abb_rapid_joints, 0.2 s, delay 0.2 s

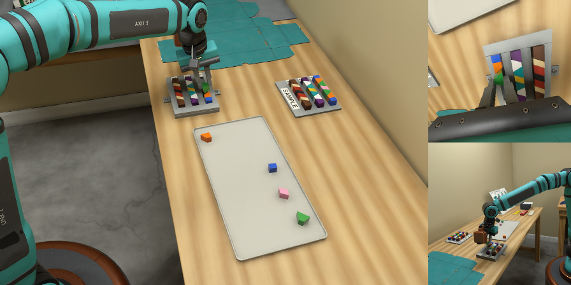R joints -16 8 102 -7 62 -48, 732 167 56, 16 -7 -98, -90 39 -18, 18. Camera 215 -580 758, 41 55 -73, 80 -60 0
MoveAbsJ [-16.0,7.8,102.0,-7.2,62.1,-47.6], vmax, fine, tool0;
g_MoveTo 18.0;

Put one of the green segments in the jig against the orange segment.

MoveAbsJ [-16.0,8.1,102.9,-7.2,61.0,-48.0], vmax, fine, tool0;
g_MoveTo 13.1;
